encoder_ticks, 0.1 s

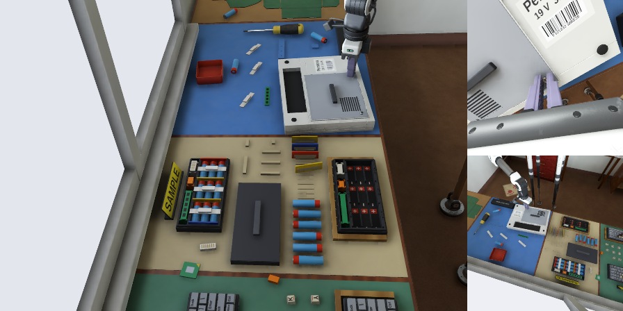R joints 65 94 -107 126 -97 73 -99, 618 -24 813, 1 0 -100, -32 -95 0, 8. Torso joints 646. Base. Camera 813 1228 1679, 11 -71 -69, -99 -7 -8
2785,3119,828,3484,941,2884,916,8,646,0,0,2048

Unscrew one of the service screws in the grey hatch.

2781,3140,826,3485,959,2869,544,0,641,0,0,2048
